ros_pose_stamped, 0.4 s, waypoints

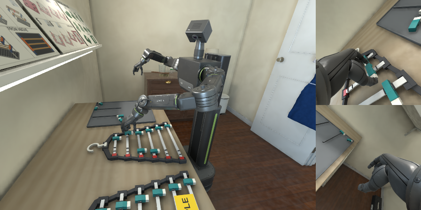R 379 -412 223, 0 0 -100, 96 -26 0, 36, tips 13 6 105, 12 72 106, 5 36 62, -8 34 56, -18 33 50. L 578 187 46, 0 1 -100, -99 14 0, 28, tips 13 -10 105, 12 -64 105, 5 -37 53, -8 -35 47, -18 -35 43. Base. Camera 674 857 523, -33 -84 -42, -94 35 4
right_pose: {position: {x: 0.3788, y: -0.4122, z: 0.2232}, orientation: {x: 0.795, y: 0.607, z: -0.001, w: 0.002}}
right_gripper: {position: 0.0356}
right_thumb: {thumb_x: 0.0127, thumb_y: 0.0060, thumb_z: 0.1046}
right_index: {index_x: 0.0125, index_y: 0.0722, index_z: 0.1056}
right_middle: {middle_x: 0.0052, middle_y: 0.0362, middle_z: 0.0620}
right_ring: {ring_x: -0.0081, ring_y: 0.0337, ring_z: 0.0555}
right_little: {little_x: -0.0177, little_y: 0.0332, little_z: 0.0498}
left_pose: {position: {x: 0.5785, y: 0.1874, z: 0.0459}, orientation: {x: -0.654, y: 0.757, z: 0.001, w: 0.003}}
left_gripper: {position: 0.0283}
left_thumb: {thumb_x: 0.0127, thumb_y: -0.0097, thumb_z: 0.1047}
left_index: {index_x: 0.0119, index_y: -0.0639, index_z: 0.1052}
left_middle: {middle_x: 0.0052, middle_y: -0.0374, middle_z: 0.0531}
left_ring: {ring_x: -0.0081, ring_y: -0.0352, ring_z: 0.0472}
left_little: {little_x: -0.0183, little_y: -0.0353, little_z: 0.0431}
base: {forward: 0.0000, left: 0.0000, turn_left: 0.000}

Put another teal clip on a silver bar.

right_pose: {position: {x: 0.3785, y: -0.4120, z: 0.2234}, orientation: {x: 0.795, y: 0.607, z: -0.001, w: 0.002}}
right_gripper: {position: 0.0360}
right_thumb: {thumb_x: 0.0128, thumb_y: 0.0059, thumb_z: 0.1049}
right_index: {index_x: 0.0125, index_y: 0.0724, index_z: 0.1056}
right_middle: {middle_x: 0.0052, middle_y: 0.0362, middle_z: 0.0621}
right_ring: {ring_x: -0.0081, ring_y: 0.0338, ring_z: 0.0556}
right_little: {little_x: -0.0183, little_y: 0.0331, little_z: 0.0490}
left_pose: {position: {x: 0.5794, y: 0.1863, z: 0.0425}, orientation: {x: -0.652, y: 0.758, z: 0.002, w: 0.003}}
left_gripper: {position: 0.0130}
left_thumb: {thumb_x: 0.0136, thumb_y: -0.0266, thumb_z: 0.1027}
left_index: {index_x: 0.0142, index_y: -0.0479, index_z: 0.1023}
left_middle: {middle_x: 0.0052, middle_y: -0.0369, middle_z: 0.0537}
left_ring: {ring_x: -0.0081, ring_y: -0.0353, ring_z: 0.0470}
left_little: {little_x: -0.0181, little_y: -0.0353, little_z: 0.0432}
